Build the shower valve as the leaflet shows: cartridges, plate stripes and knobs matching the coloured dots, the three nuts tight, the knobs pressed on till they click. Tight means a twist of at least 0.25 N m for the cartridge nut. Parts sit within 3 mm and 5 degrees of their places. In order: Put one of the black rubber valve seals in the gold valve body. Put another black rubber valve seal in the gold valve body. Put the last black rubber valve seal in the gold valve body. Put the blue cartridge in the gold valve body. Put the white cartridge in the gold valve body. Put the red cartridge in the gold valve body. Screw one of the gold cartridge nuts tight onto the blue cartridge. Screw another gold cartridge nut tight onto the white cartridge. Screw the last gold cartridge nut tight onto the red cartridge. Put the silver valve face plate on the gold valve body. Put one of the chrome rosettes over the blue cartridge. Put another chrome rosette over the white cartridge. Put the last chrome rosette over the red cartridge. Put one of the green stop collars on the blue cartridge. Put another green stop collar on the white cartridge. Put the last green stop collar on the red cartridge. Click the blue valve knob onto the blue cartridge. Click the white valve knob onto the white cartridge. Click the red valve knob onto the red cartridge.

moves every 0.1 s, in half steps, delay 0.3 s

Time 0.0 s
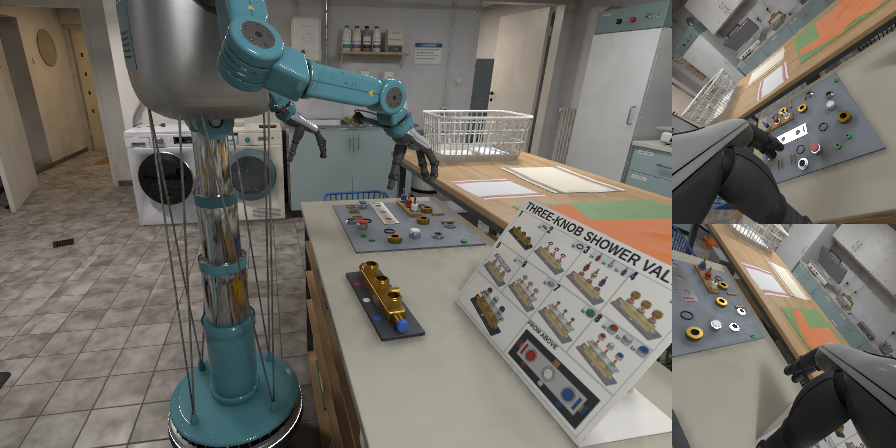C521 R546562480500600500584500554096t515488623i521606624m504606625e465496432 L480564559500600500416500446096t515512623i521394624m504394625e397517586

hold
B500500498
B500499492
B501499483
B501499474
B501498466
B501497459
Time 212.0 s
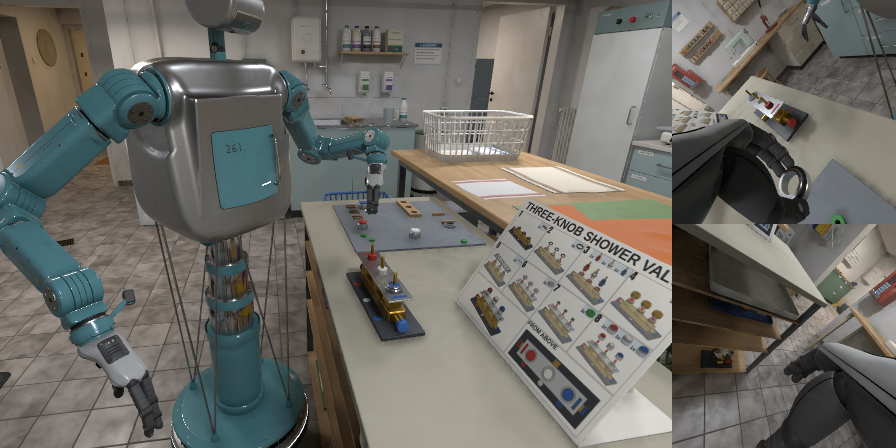C521 R417636381500600500580500440096t515488623i521606624m504606625e343562434 L531601546500600501502499600036t515480624i524429625m507430625e483569615

L507486385498510500500e564520406
L503488385498512500500e554518398
L500488384498512500500
L496490385498510500500
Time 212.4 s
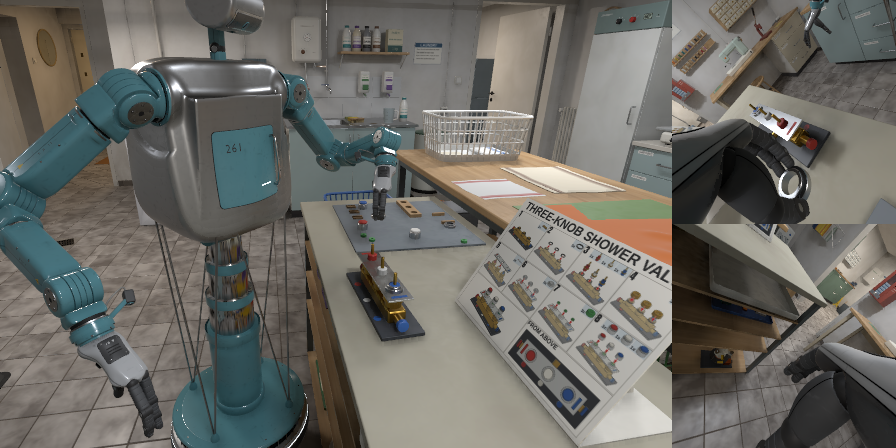C521 R417636381500600500580500440096t515488623i521606624m504606625e343562434 L534598523500600501510499600036t515480624i524429625m507430625e500572601

L494490385498510498500
L491492386498510498500
L487494388498510498500
L486496395500508500500
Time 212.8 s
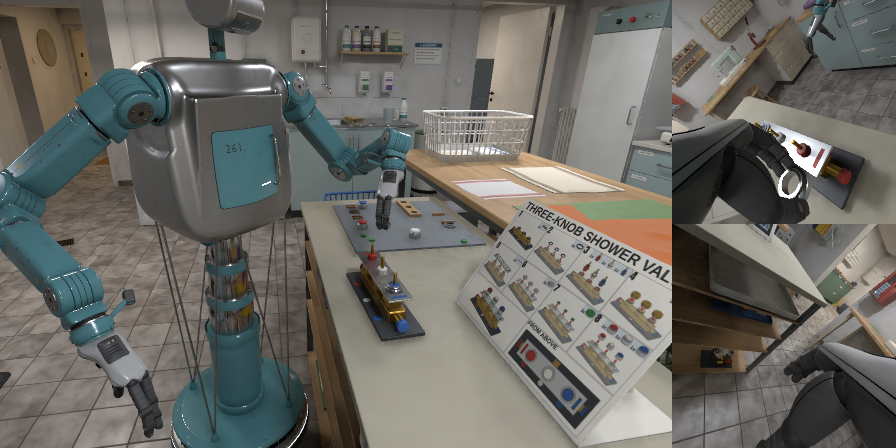C521 R417636381500600500580500440096t515488623i521606624m504606625e343562434 L534596499500600501518500598036t515480624i524429625m507430625e511575579

L486500403500508500500
L488504427498506500500
L491512455498504498500
L494532481t501493500m499504499
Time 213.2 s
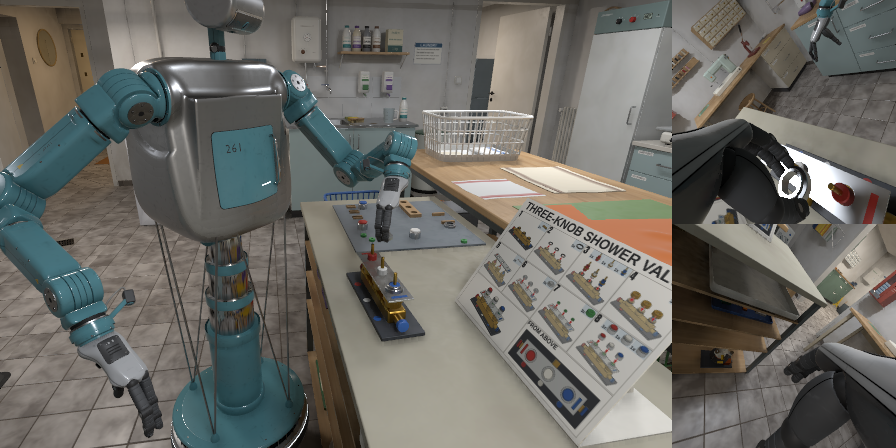C521 R417636381500600500580500440096t515488623i521606624m504606625e343562434 L532594475500600501525499597036t515480624i524429625m507430625e515573558

L499548494
L500550500
L500536500
L500518500
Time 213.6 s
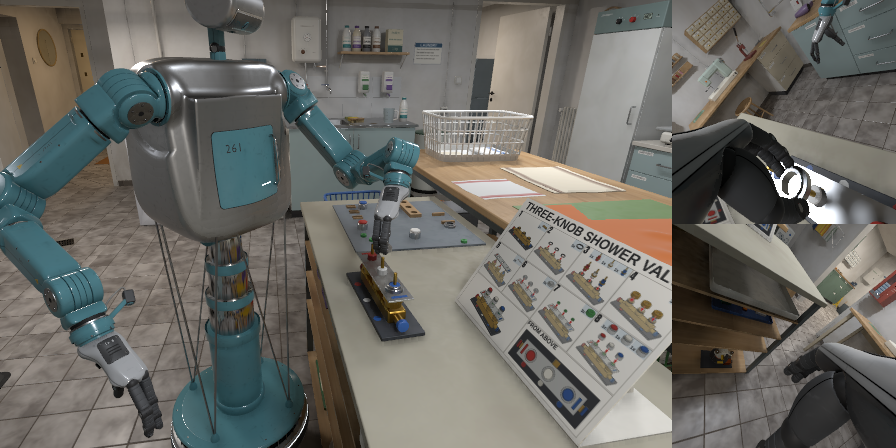C521 R417636381500600500580500440096t515488623i521606624m504606625e343562434 L530597464501600500528499596036t515481624i524429625m507430625e514572548

hold
hold
hold
hold
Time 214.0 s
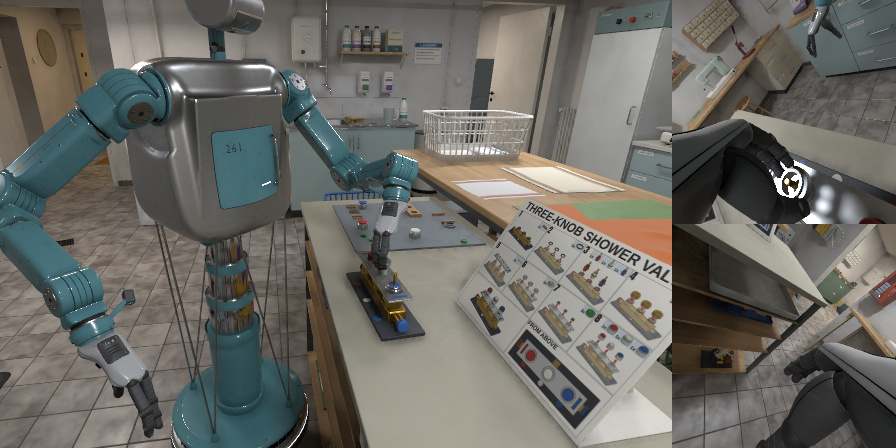C521 R417636381500600500580500440096t515488623i521606624m504606625e343562434 L530605464501600500528500596036t515481625i523429625m506430625e512574549

L502502500
L502506498
L500508498
L500510500
L500512500
L500512500
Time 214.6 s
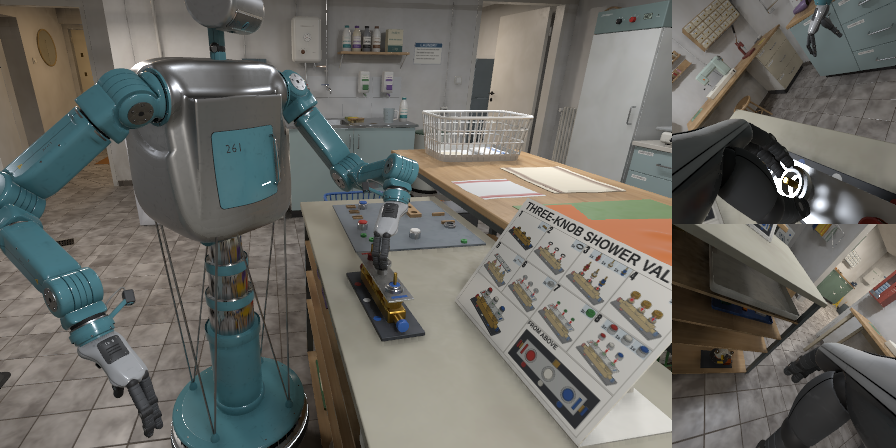C521 R417636381500600500580500440096t515488623i521606624m504606625e343562434 L531606464501600500528500596036t515481625i523429625m506430625e512574549

L500512500
L500512500
L500510500
L500510500t500492499i500503500
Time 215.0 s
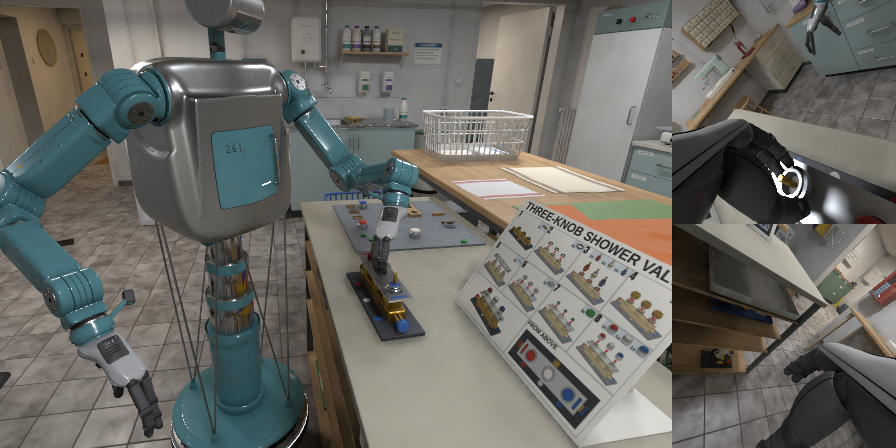C521 R417636381500600500580500440096t515488623i521606624m504606625e343562434 L530609464501600500528500596036t515481625i523429625m506430625e512574549

L500510500
hold
L500500500
hold
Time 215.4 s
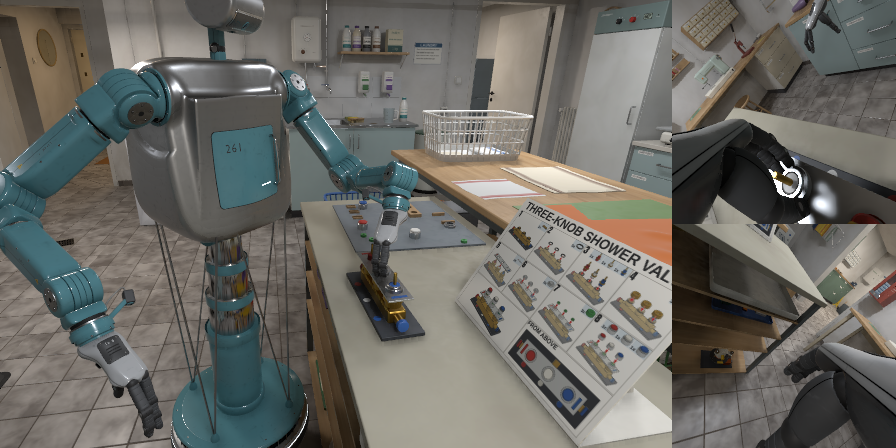C521 R417636381500600500580500440096t515488623i521606624m504606625e343562434 L531611464501600500528500596036t515480625i524429625m506430625e511575550

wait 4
Lt499494499m500503499
Lt500498500i500501500m500501500
L500498500t500501500i500499500m500499500
Lt500501500m500499500
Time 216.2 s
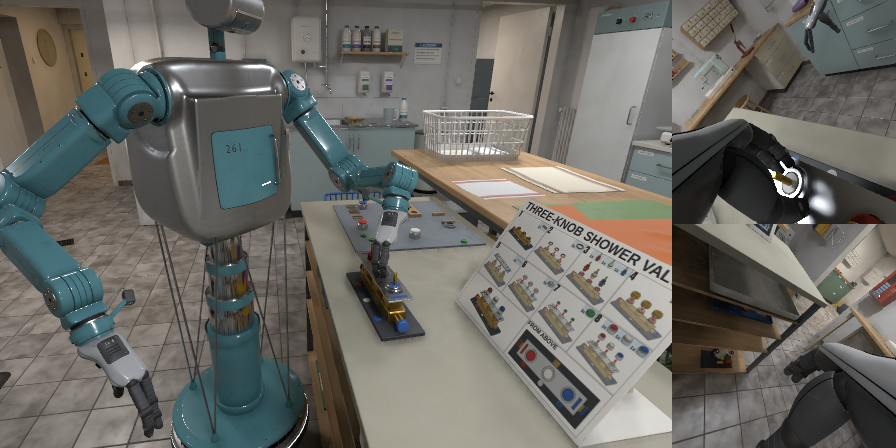C521 R417636381500600500580500440096t515488623i521606624m504606625e343562434 L530611464501600500528500596036t515480625i524429626m506430625e511575550

Lt500502500i500498500m500498500
Lt500502500i500497500m500498500
Lt500505500i500495500m500494500
Lt500506500i500492500m500491500
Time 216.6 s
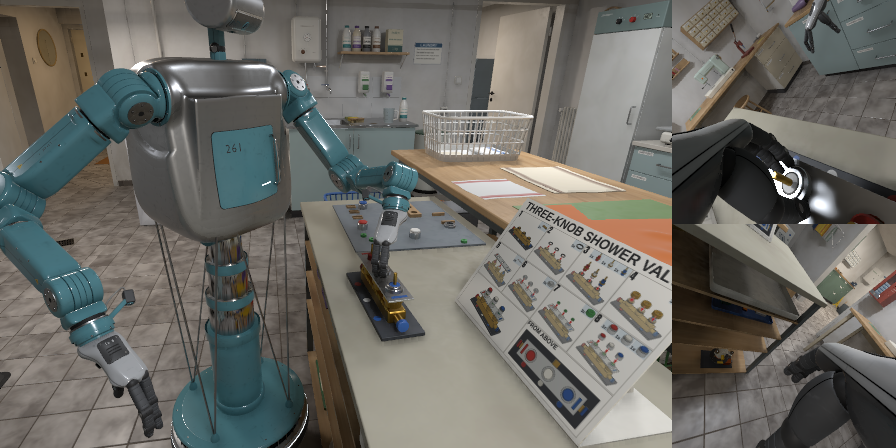C521 R417636381500600500580500440096t515488623i521606624m504606625e343562434 L530611464501600500528500596038t515482625i524428626m506429625e511575550

hold
hold
Lt501500500
hold
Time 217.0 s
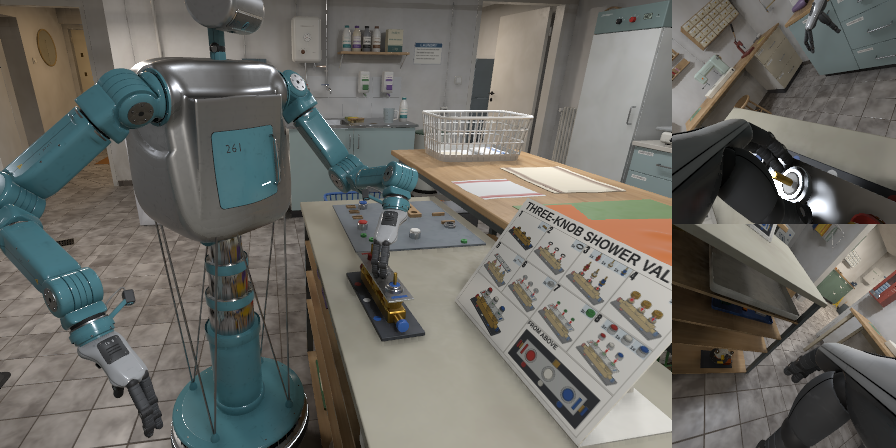C521 R417636381500600500580500440096t515488623i521606624m504606625e343562434 L530611464501600500528500596051t515487625i524421626m506421626e511575550

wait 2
L500498500
hold
L500496500
L500488500
L500474500
L500456500
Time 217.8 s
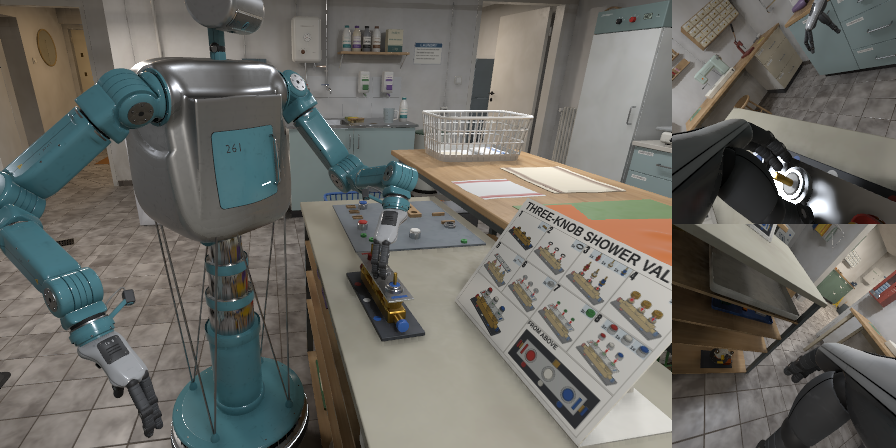C521 R417636381500600500580500440096t515488623i521606624m504606625e343562434 L530610464501600500528500596054t515488625i524419626m506419626e511575550

L502440502
L505448505500498502500
L509464513500496502500
L518482533500490500500
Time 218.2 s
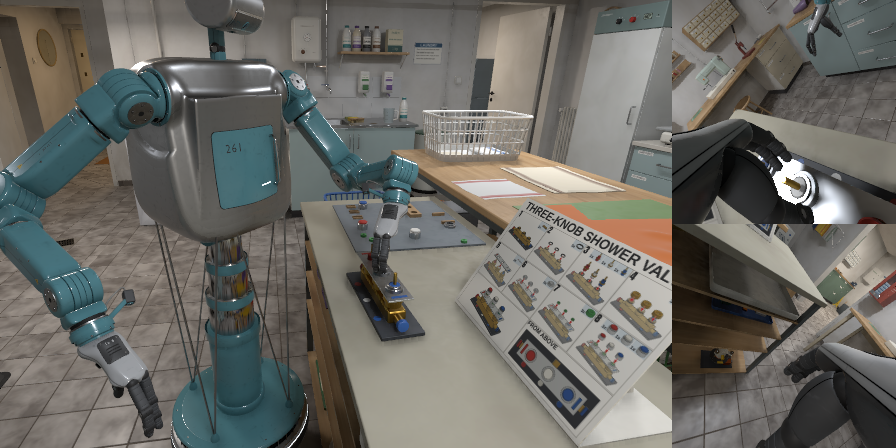C521 R417636381500600500580500440096t515488623i521606624m504606625e343562434 L530605464501600500528500596054t515488625i524419626m506419626e512574549

L532492553500482500500
L545500575500474500500
L554502590500470500500
L557504595500470500500
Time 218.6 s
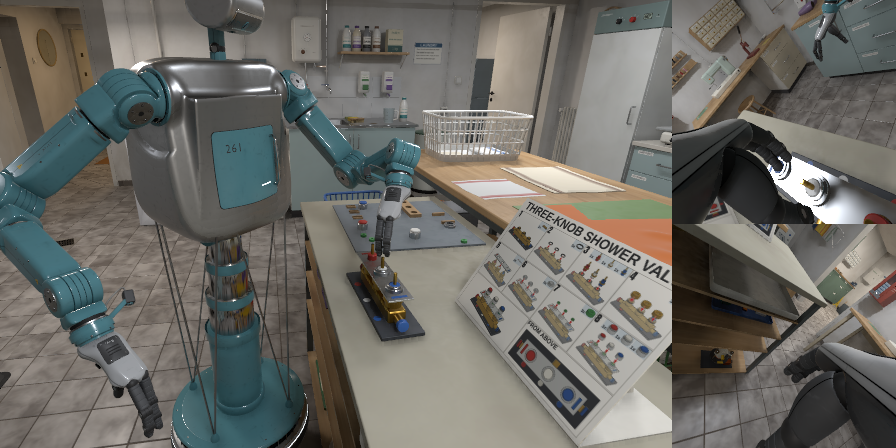C521 R417636381500600500580500440096t515488623i521606624m504606625e343562434 L532597466500600500526500597054t515488625i524419626m506419626e515572551

L557504595500468502500
L557504595500468502500e487500572
L559506595500468500500
L559508595502468500500
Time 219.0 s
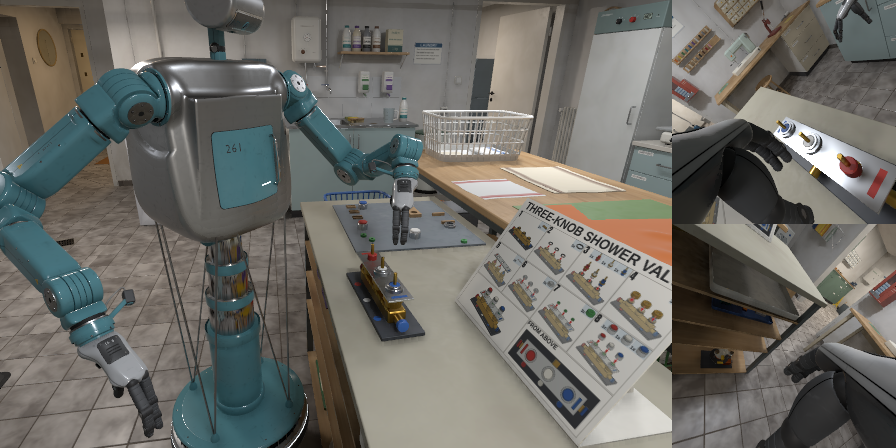C521 R417636381500600500580500440096t515488623i521606624m504606625e343562434 L542597482501600500507500600054t515488625i524419626m506419626e515573567

L559508595502468500500
L557508595500468500500
L557508595500470500500
L557510595502470500500
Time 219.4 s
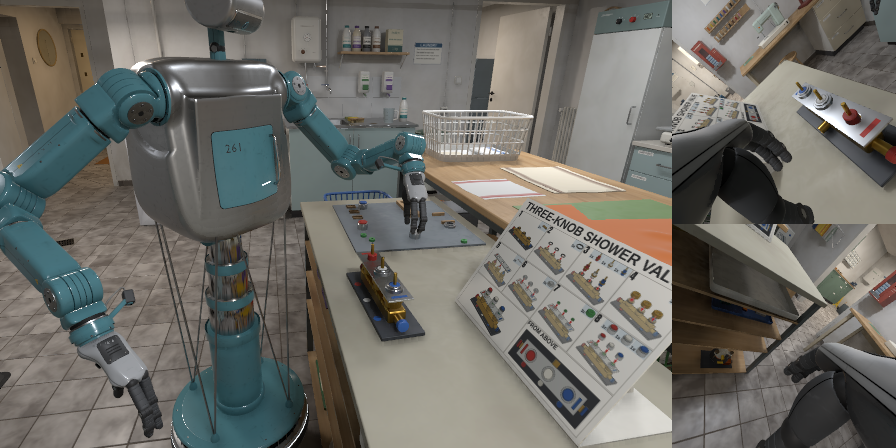C521 R417636381500600500580500440096t515488623i521606624m504606625e343562434 L555598505500600500480500598054t515488625i524419626m506419626e512573583

L559512595502468500500e485494538
L556512593500468500500e484496532
L556512593500468500500e487492529
L557514595502468500500e490488524
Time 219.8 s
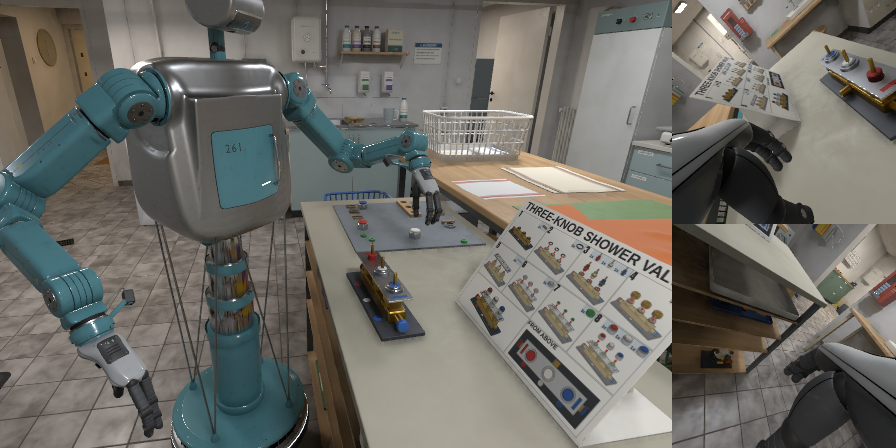C521 R417636381500600500580500440096t515488623i521606624m504606625e343562434 L567600525500600500459500591054t515488625i524419626m506419626e509570595

L557516595502468500500
L559518595502468500500
L556520593502468500500
L556522593502468500500
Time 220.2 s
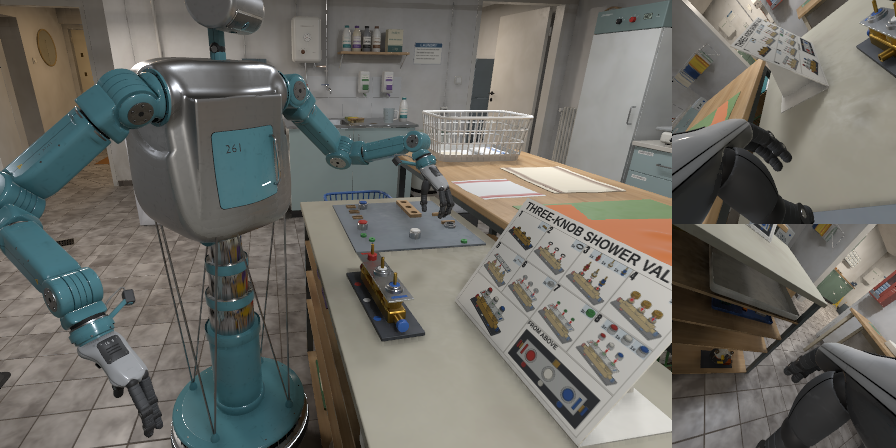C521 R417636381500600500580500440096t515488623i521606624m504606625e343562434 L579602545499600499438500579054t515488625i524419626m506419626e506568601

L556524593500468498500
L556528591500470498500
L553534588502470500500
L547542575502474500500
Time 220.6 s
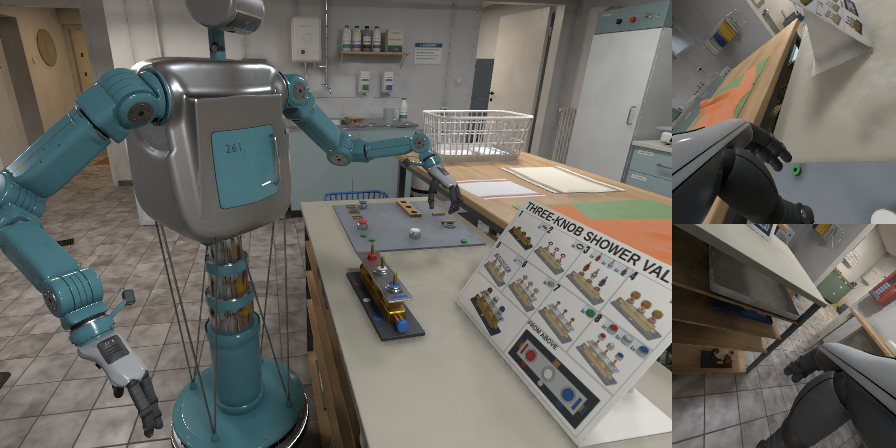C521 R417636381500600500580500440096t515488623i521606624m504606625e343562434 L591607566499600500422500562054t515488625i524419626m506419626e507566603

L538550560502480500500
L523546534502488498500
L509534513
L502520502
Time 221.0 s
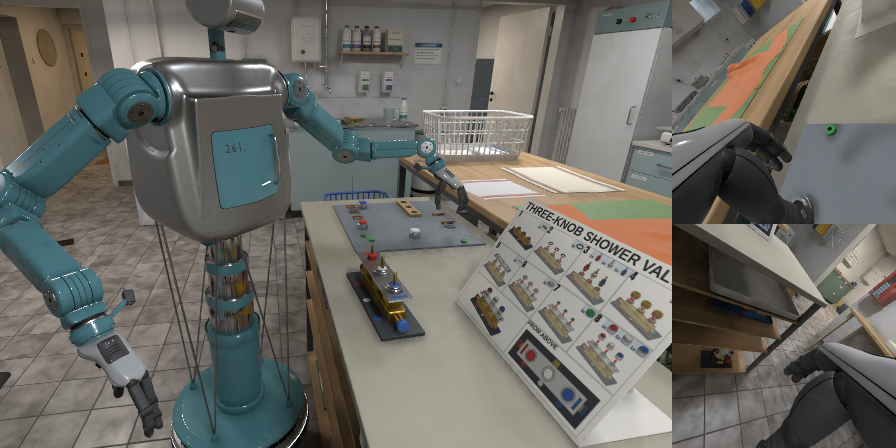C521 R417636381500600500580500440096t515488623i521606624m504606625e343562434 L602614584499600499410500544054t515488625i524419626m506419626e511563601

hold
hold
L500500498
hold
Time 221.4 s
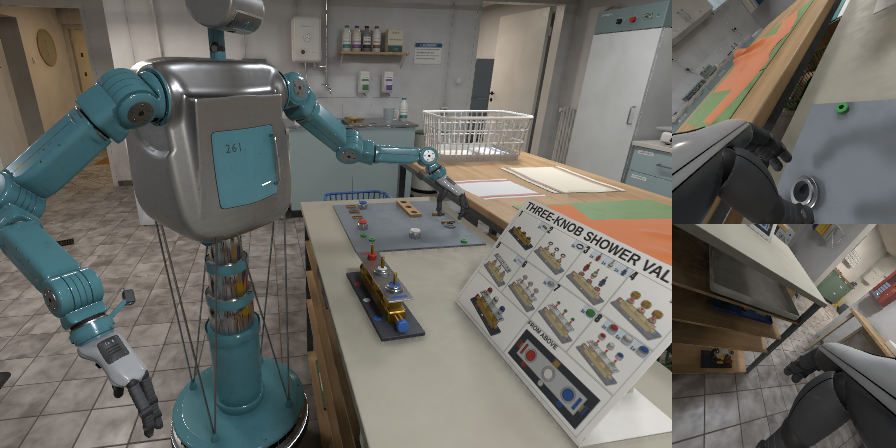C521 R417636381500600500580500440096t515488623i521606624m504606625e343562434 L605621589500600499408500539054t515488625i524419626m506419626e514563598

L500508500
L502516502
L505528505
L507538507
L505534503
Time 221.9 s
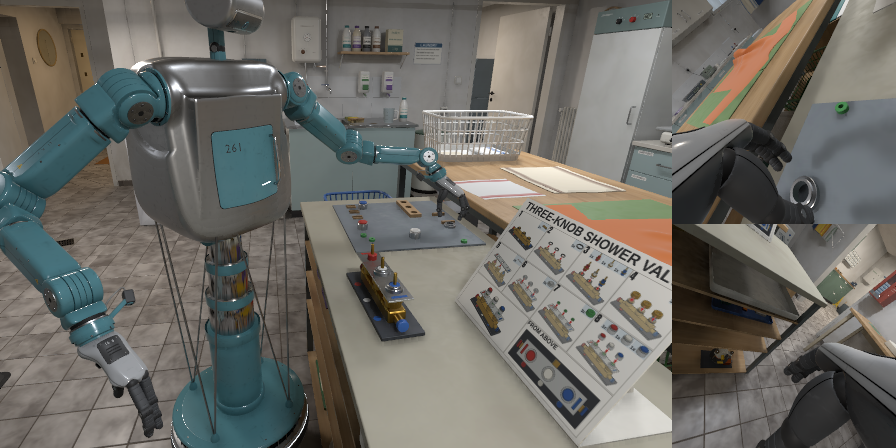C521 R417636381500600500580500440096t515488623i521606624m504606625e343562434 L605621589500600500408500540054t515488625i524419626m506419626e514563598

L502524500
L500512500
L500504500
Lt500499499
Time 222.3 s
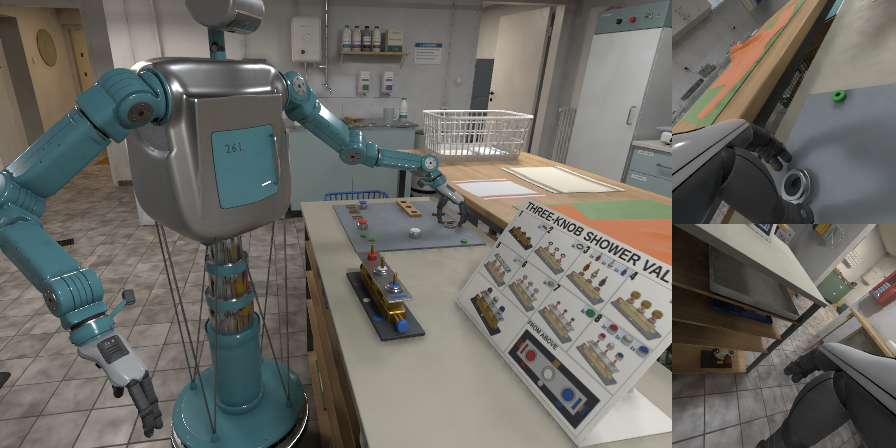C521 R417636381500600500580500440096t515488623i521606624m504606625e343562434 L606628590500600499408500540054t515488625i524419626m506419626e517563594

hold
Li500502500m501502500
Lt500495500i500505500m501505500
Lm500505500
L498504500500500502500t500495500i500505500m500505500
Lt500496500i500506500m500505500
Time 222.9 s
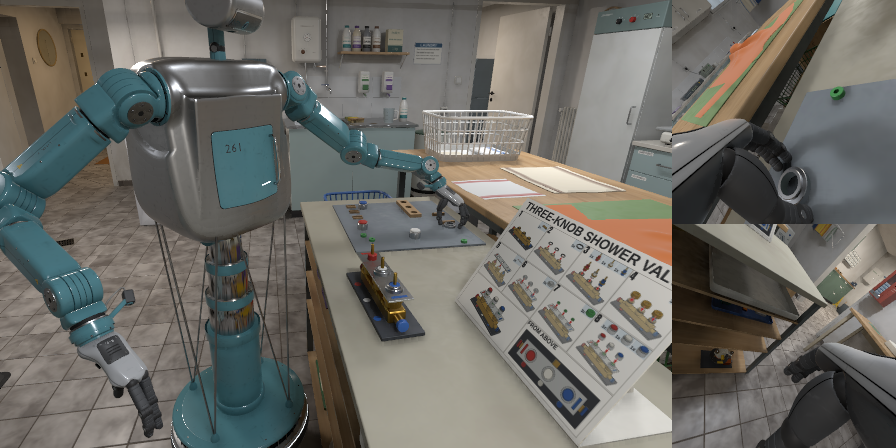C521 R417636381500600500580500440096t515488623i521606624m504606625e343562434 L607630590500600500408501540053t515487624i524420626m506420625e517563593

Lt500496500m500505500
L498502500i500507500m500505500
Lt500496500i500507499m500505500
Lt500501500i500508499m500501500
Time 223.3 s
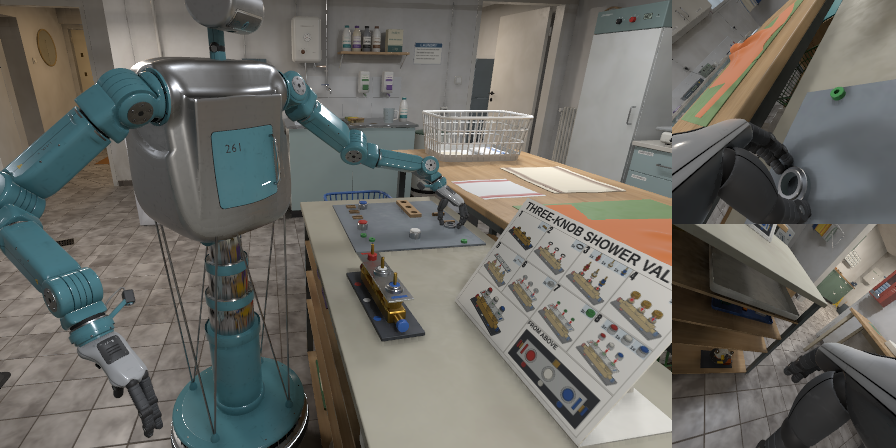C521 R417636381500600500580500440096t515488623i521606624m504606625e343562434 L607630589500600500408500539042t516482624i524424626m507426625e517563593

Lt499500500i500502500
Lt500495499i499502500m500503499
Lt500491499i499502500m500504499
Lt501492499i499503499
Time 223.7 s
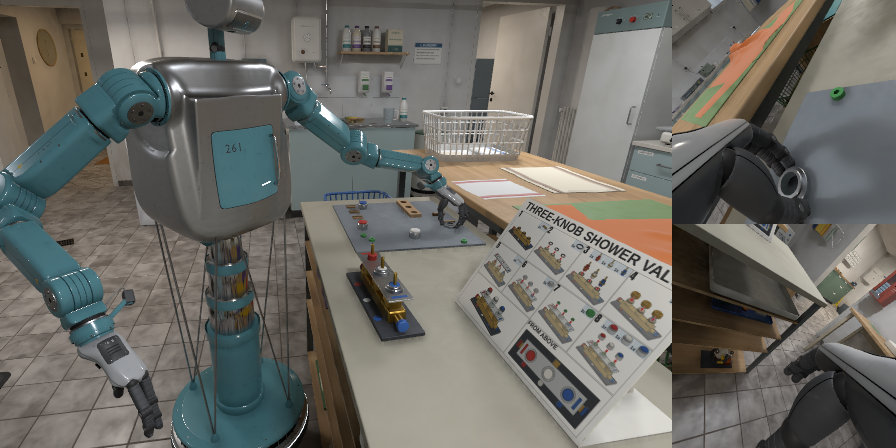C521 R417636381500600500580500440096t515488623i521606624m504606625e343562434 L607630589500600500408500540038t515482625i525430626m507428626e517563593

Lt501492499i499504499m500504499
hold
hold
L500490500
L498474500
